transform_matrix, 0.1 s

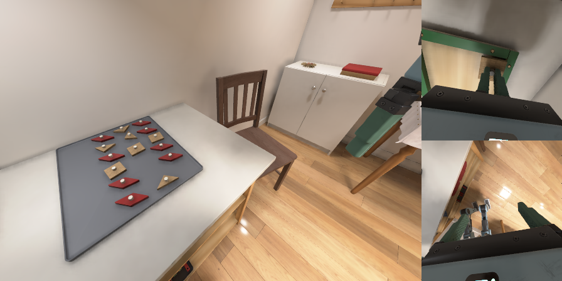R 386 -277 275, 0 0 -100, 0 -100 0, 110. L 280 793 54, 1 0 -100, 67 74 1, 11. Base. Head 0 41. Camera 233 1 420, 75 1 -66, 1 -100 0
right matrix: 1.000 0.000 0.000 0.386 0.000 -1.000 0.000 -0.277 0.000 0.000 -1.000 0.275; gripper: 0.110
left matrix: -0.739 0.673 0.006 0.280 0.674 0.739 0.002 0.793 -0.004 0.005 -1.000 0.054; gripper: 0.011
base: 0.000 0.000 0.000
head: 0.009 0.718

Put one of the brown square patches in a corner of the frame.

left matrix: -0.739 0.673 0.015 0.280 0.674 0.739 0.002 0.793 -0.010 0.011 -1.000 0.048; gripper: 0.000
